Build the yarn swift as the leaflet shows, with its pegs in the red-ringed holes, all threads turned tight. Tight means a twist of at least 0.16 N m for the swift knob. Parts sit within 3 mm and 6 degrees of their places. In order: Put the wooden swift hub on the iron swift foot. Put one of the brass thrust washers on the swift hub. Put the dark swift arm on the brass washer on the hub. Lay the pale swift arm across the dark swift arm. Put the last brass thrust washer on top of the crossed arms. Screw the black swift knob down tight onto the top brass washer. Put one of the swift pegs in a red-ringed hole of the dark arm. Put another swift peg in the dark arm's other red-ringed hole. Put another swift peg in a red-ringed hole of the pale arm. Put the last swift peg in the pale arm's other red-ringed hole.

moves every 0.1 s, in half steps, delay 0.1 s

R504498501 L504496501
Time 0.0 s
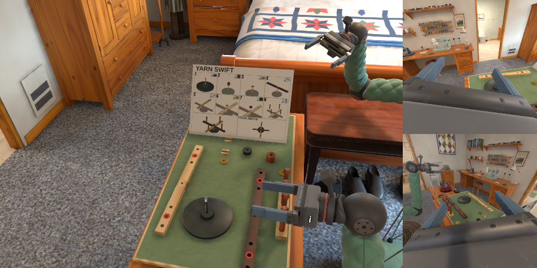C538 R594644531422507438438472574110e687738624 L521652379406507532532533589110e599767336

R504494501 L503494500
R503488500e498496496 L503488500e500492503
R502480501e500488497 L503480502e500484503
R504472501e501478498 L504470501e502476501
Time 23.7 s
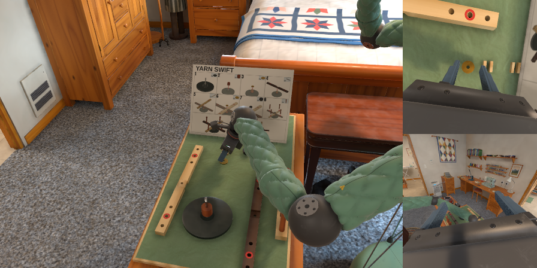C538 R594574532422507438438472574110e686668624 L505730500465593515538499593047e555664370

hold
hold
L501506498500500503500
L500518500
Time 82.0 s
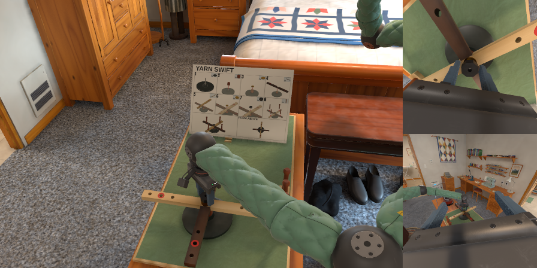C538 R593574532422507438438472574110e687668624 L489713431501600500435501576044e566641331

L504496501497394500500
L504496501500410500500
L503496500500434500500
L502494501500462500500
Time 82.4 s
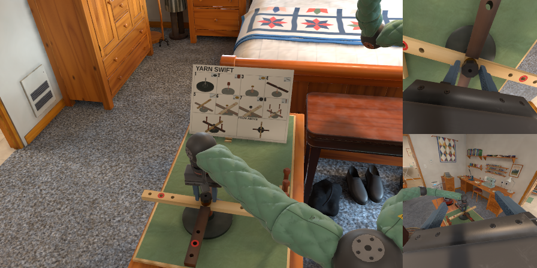C538 R593574531422507438438472574110e687668624 L489713431501600500400501510044e567643331

hold
hold
L503496500500500500476
Le491502516
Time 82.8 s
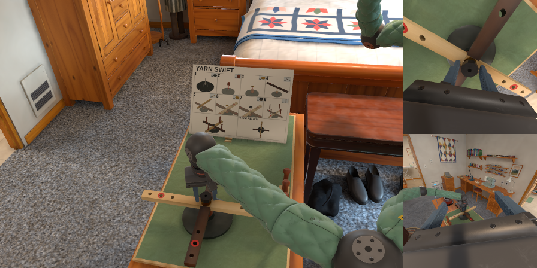C538 R593574531422507438438472574110e687668624 L489713431501600500400501493044e567644331

hold
hold
hold
hold
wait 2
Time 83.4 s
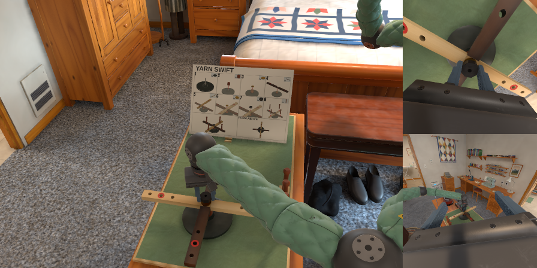C538 R593574531422507438438472574110e687668624 L489713431501600500400502493034e567643331

L502496501500534500500
L502496501500568500500
L503496502502590501500
L504496501502602501500
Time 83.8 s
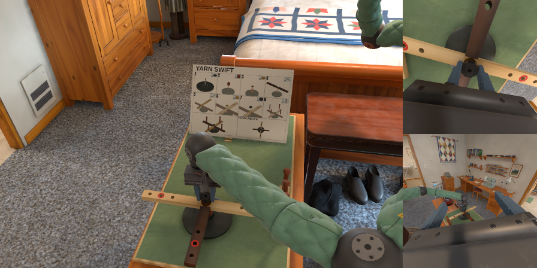C538 R593574531422507438438472574110e687668624 L489713431501600500403501525034e566643331

L504496501502610501500
L504496501503610500500e490496513
L504496501503608500500
L504496501503610500500
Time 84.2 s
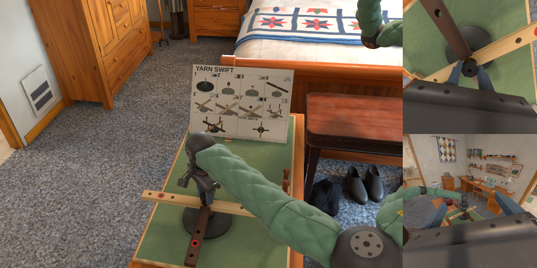C538 R593574531422507438438472574110e687668624 L488713431501600499451501587034e566641331

L504496501503612500500
L506496499504608498500
L506496499504612498500
L506496499504612498500e492498511
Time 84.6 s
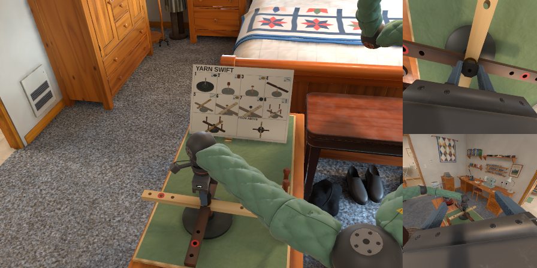C538 R593574532422507438438472574110e687668624 L488713431500600499532501595034e565640331

L506496499502610497500
L506496499502610497500
L504496498502610497500
L504496498502608497500
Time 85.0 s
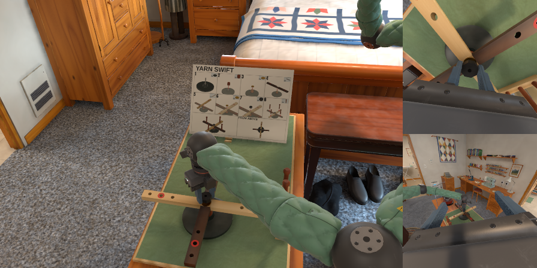C538 R593574531422507438438472574110e687668624 L489713431499600499591501541034e565638331

L504496498501612496500e489496514
L504496498501608496500
L502496497501610496500
L502496497501610496500
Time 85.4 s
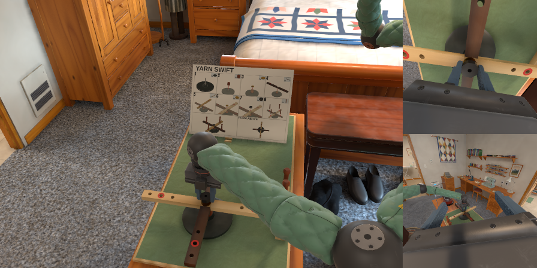C538 R593574531422507438438472574110e687668624 L489713431499600500592501460034e565637331

L502496497501608496500
L502496497500610497500
L502496497500612497500
L501496498500610497500
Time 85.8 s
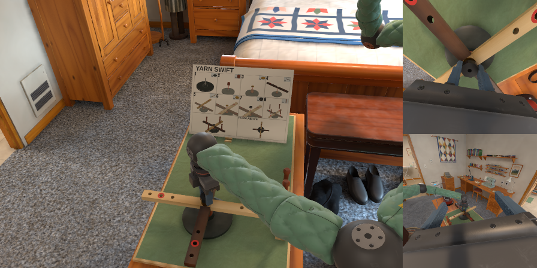C538 R593574531422507438438472574110e687668624 L489713431500600501534501406034e565636331

L501496498500610497500e487494518
L501496498498604499500
L501496498498590499500
L501496498500570500500
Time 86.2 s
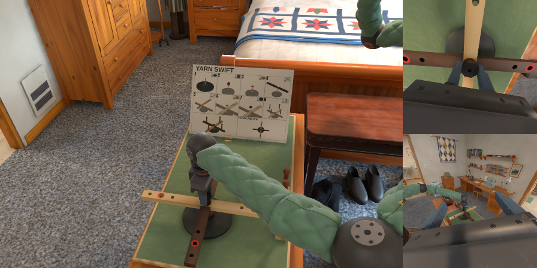C538 R593574531422507438438472574110e687668624 L489713431501600500456501410034e564634331

L500496500500538500500
L502496501498514499500
L502496501
hold
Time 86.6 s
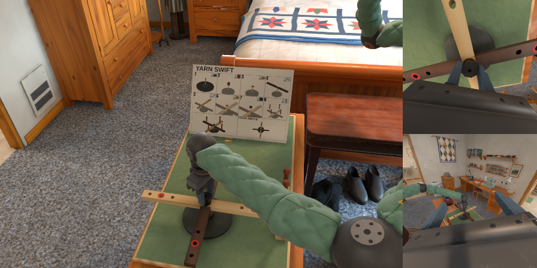C538 R593574531422507438438472574110e687668624 L489713431501600500434501424034e564634331

L502496501500498500510
hold
hold
hold
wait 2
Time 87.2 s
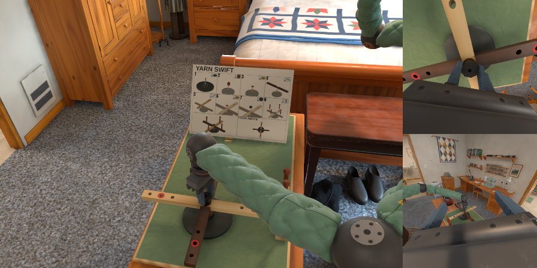C538 R593574531422507438438472574110e687668624 L489713431501600500435501424034e564634331

L503496500498494499500
L503496500498468499500
L503496500500436500500
L503496500499410502500
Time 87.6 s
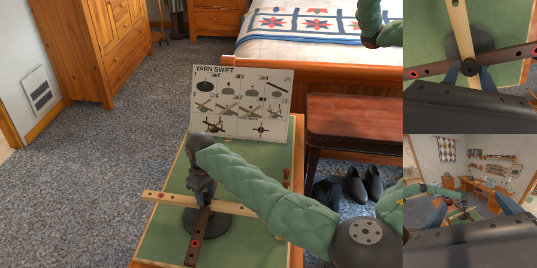C538 R593574532422507438438472574110e687668624 L489713431501600500442501418044e564634331

L506496499499396502500
L504496501500392500500
L502496501498392499500
L502496501498390499500e492510517
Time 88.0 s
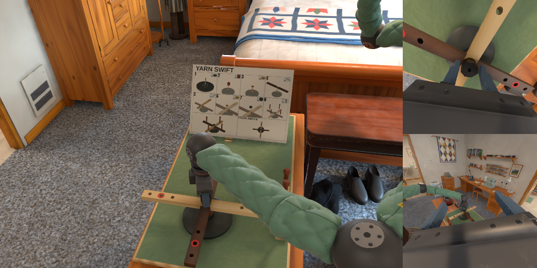C538 R593574531422507438438472574110e687668624 L489713431501600500512500401044e565636331

L502496501499390502500
L503496500499388502500
L504498501499390502500
L503496500497390500500e492506514
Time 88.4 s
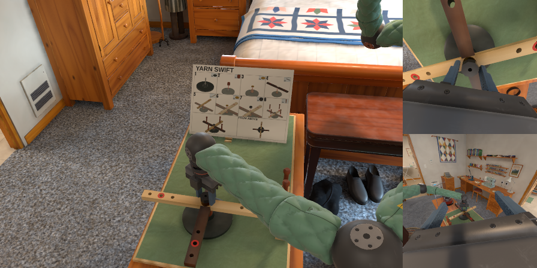C538 R593574531422507438438472574110e687668624 L489713431501600500581499441044e565637331

L503496500498390499500
L502494501500390500500
L503496502499392502500
L504496501497392500500
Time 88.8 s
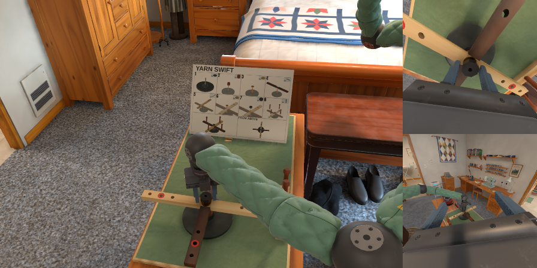C538 R593574531422507438438472574110e687668624 L489713431502600500598498521044e565637331

L504496501497390500500
L503496500499390502500
L503498500499388502500
L503496500500388500500e494512515
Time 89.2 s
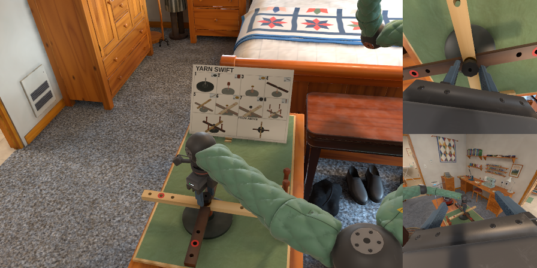C538 R593574531422507438438472574110e687668624 L489713431501600500552500585044e565639331

L503494502500390500500
L503496502497390500500
L503498502497388500500
L502496501499390502500
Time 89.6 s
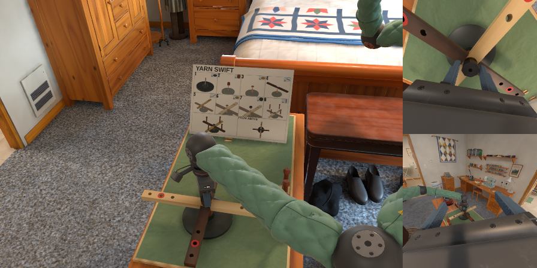C538 R593574531422507438438472574110e687668624 L489713431501600500472500596044e566641331

L503496500500392500500e493508512
L503496500498392499500
L503496500497394500500
L504496501499410502500
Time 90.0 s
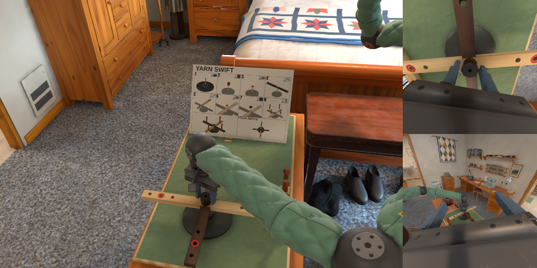C538 R593574531422507438438472574110e687668624 L489713431501600500410501544044e566642331

L504496501500428500500
L503496500500458500500
hold
hold
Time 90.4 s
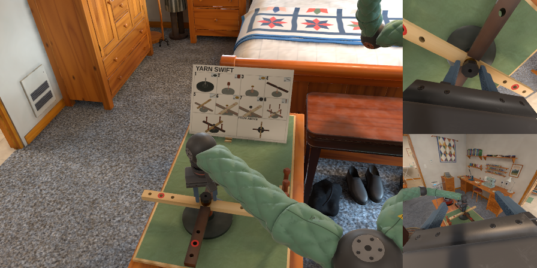C538 R593574531422507438438472574110e687668624 L489713431501600500400501493044e566643331

L503496502500500500476
hold
L503496500
hold
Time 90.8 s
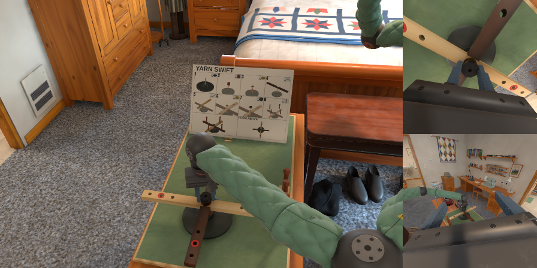C538 R593574531422507438438472574110e687668624 L489713431501600500400501492035e566643331

hold
hold
L503496500500534500500
L503496500500568500500
L503496500500590500500
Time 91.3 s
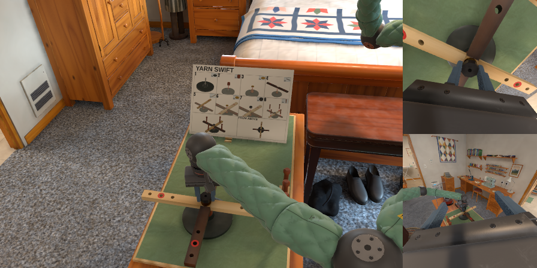C538 R593574531422507438438472574110e687668624 L489713431501600500400501509034e566643331

L503496500502604501500
L503496500503608500500e490494513
L503496500503610500500
L503496500503612500500
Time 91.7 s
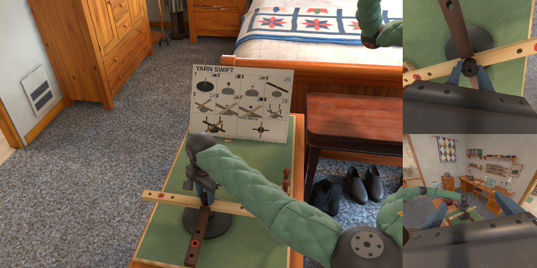C538 R593574532422507438438472574110e687668624 L489713431501600499434501575034e566642331

L503496500503612500500
L503496500503608500500
L503496500502610497500
L503496500502610497500
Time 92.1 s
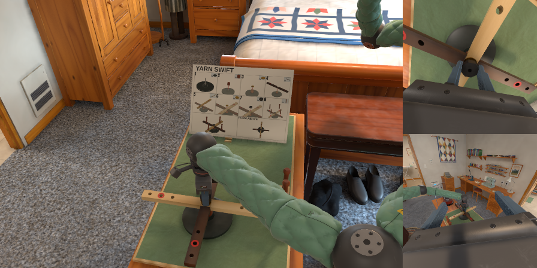C538 R593574532422507438438472574110e687668624 L489713431500600499510501599034e566640331

L503496500504612498500
L503496500504612498500e490496513
L504496498504612498500
L504496498502610497500
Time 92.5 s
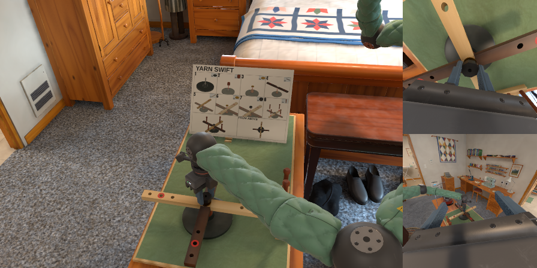C538 R593574531422507438438472574110e687668624 L489713431500600499581500559034e565639331

L504496498502610497500
L503496500502610497500
L504496498502608497500
L504496498502610497500e489496514
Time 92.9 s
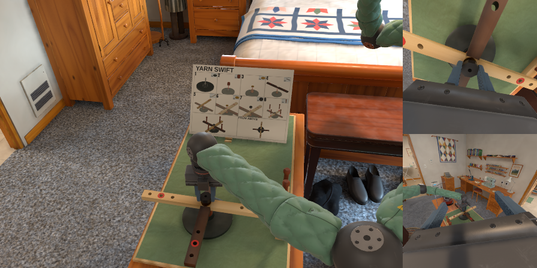C538 R593574531422507438438472574110e687668624 L489713431500600499598500480034e565638331

L504496498501608496500
L503496500501610496500
L503496500501610496500
L503496500500612497500
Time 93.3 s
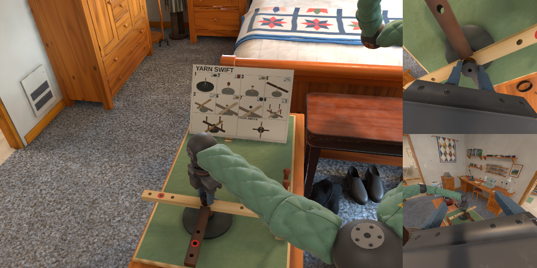C538 R593574531422507438438472574110e687668624 L489713431500600500552500414034e565636331

L503496500500608497500
L503496500500612497500
L503496500500606497500
L503496500500592497500e487496518
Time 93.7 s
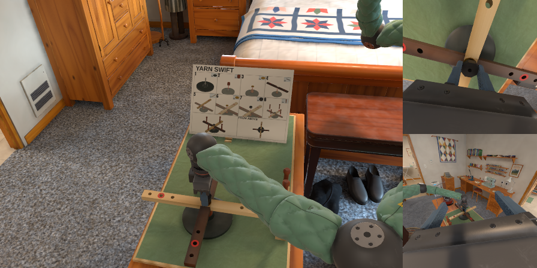C538 R593574531422507438438472574110e687668624 L489713431500600500473500404034e564635331

L503496500500572497500
L503496500500542497500
hold
hold
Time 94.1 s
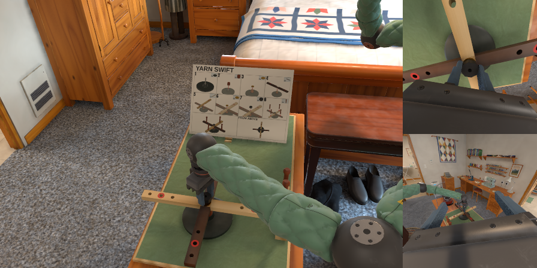C538 R593574532422507438438472574110e687668624 L489713431500600500434500425034e564634331

hold
L503496500498500499510
hold
hold
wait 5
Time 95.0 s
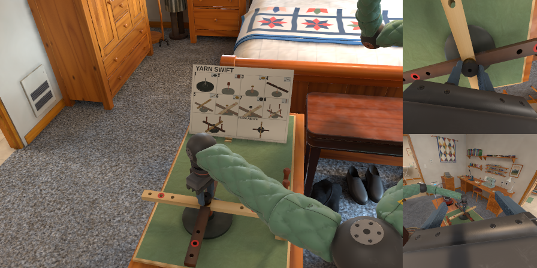C538 R593574531422507438438472574110e687668624 L489713431500600500434500425041e564634331

L503496502500482500500
L503496502500452500500
L504496501498424499500
L503496500498404499500
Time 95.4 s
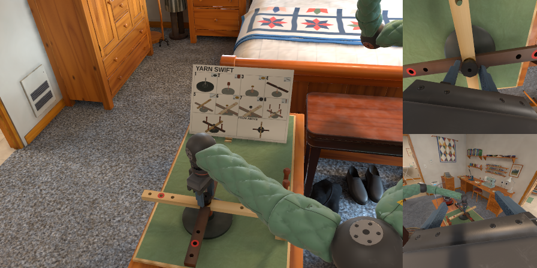C538 R593574531422507438438472574110e687668624 L489713431501600500448501415044e564634331

L503496500499392502500
L503496500499388502500
L503496500500388500500
L503496500498392499500e494510515
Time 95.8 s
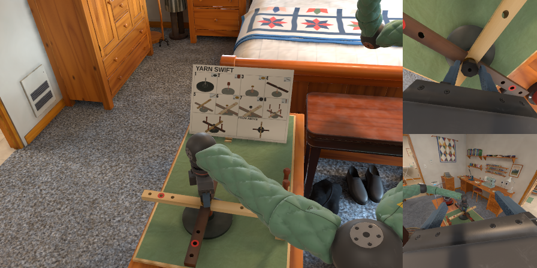C538 R593574531422507438438472574110e687668624 L489713431501600500523500403044e564636331

L504496501497392500500
L503496502499390502500
L502498501499390502500
L503496500500390500500e492508514
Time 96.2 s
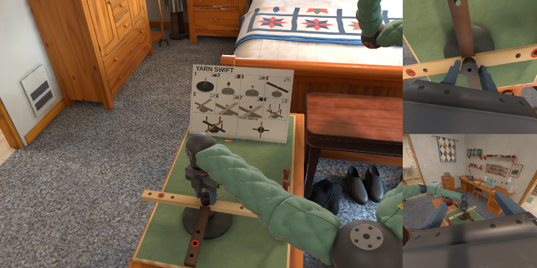C538 R593574531422507438438472574110e687668624 L489713431501600500587499450044e565637331

L504496501500388500500
L503494500497390500500
L503496500497390500500
L503498500499390502500
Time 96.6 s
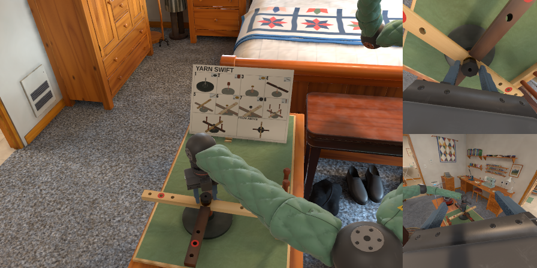C538 R593574531422507438438472574110e687668624 L489713431501600500596499530044e565638331

L503496502499390502500
L503494502498390499500
L504496501498388499500e494512515
L502496501499388502500
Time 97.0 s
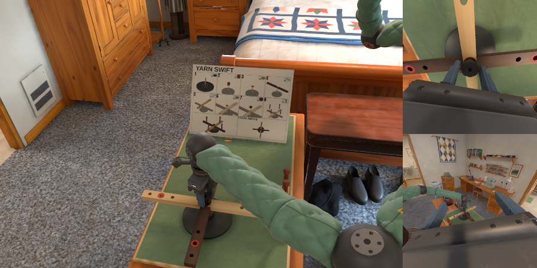C538 R593574531422507438438472574110e687668624 L489713431501600500543499590044e565640331

L502496501499392502500
L504496501498392499500
L503496500498392499500
L502496501497390500500e494512515
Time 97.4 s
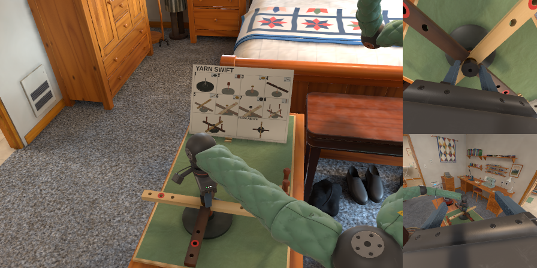C538 R593574531422507438438472574110e687668624 L489713431502600500463500593044e566641331

L503496500497390500500
L504496501499388502500
L504496501499400502500
L503496500498418499500
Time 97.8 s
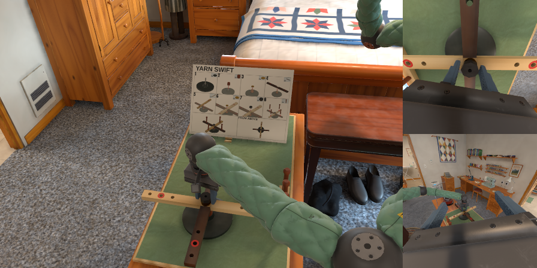C538 R593574531422507438438472574110e687668624 L489713431501600500406501535044e566643331

L502496501500446500500
L502496501500476500500
hold
hold
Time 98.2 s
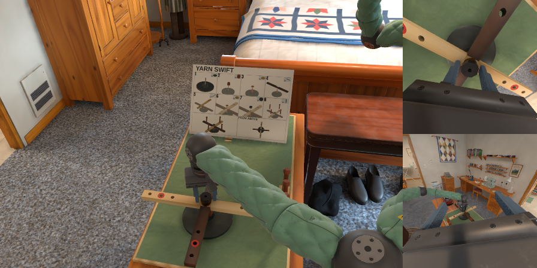C538 R593574531422507438438472574110e687668624 L489713431501600500400501493044e567644331

L504496501499500502476
hold
hold
hold
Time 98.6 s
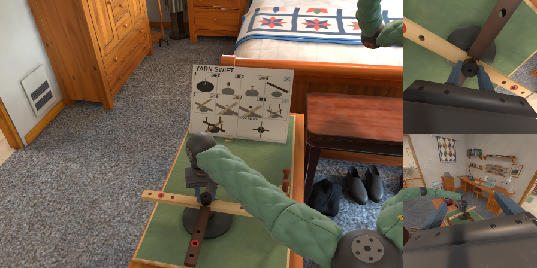C538 R593574531422507438438472574110e687668624 L489713431501600500400501492035e567644331

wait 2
L503496500500532500500e490498513
L503498500500568500500
L503498500503592500500
L503498500503602500500
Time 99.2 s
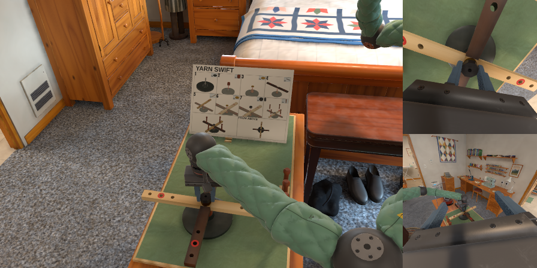C538 R594574531422507438438472574110e687668624 L489713431501600499401501517034e566643331

L503498500503610500500
L504498501503610500500
L504498501503610500500
L504498501501610498500e490496513
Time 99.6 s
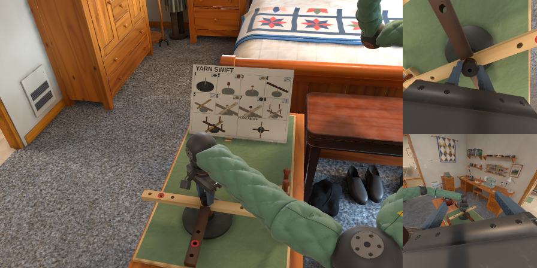C538 R593574532422507438438472574110e687668624 L489713431501600499443501582034e566642331

L504498501501610498500
L504498501502612497500
L506498499502610497500
L504498498502612497500
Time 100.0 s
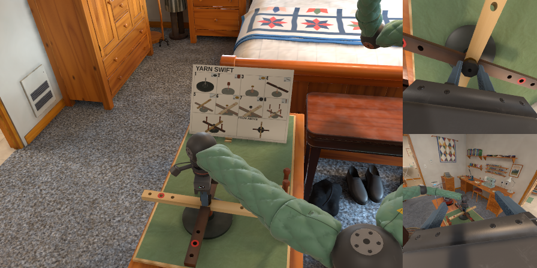C538 R593574531422507438438472574110e687668624 L489713431500600499521501598034e565640331

L504498498502610497500
L504498498502610497500e490494513
L504498498502610497500
L504498498502612497500
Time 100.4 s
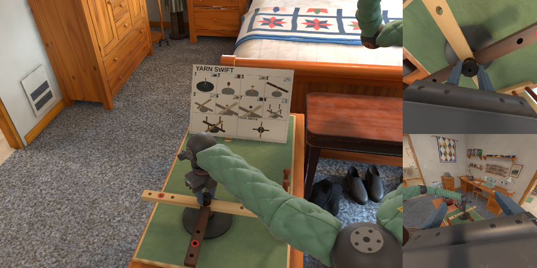C538 R594574532422507438438472574110e687668624 L489713431500600499586500551034e565638331

L504498498502612497500
L504498498502610497500
L504498498501612496500
L504498498501612496500
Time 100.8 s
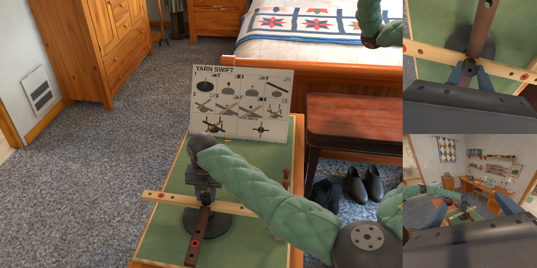C538 R593574531422507438438472574110e687668624 L489713431499600500596500471034e565637331

L504498498501612496500
L504498498501610496500
L501498498500610497500e487494518
L501498498500612497500
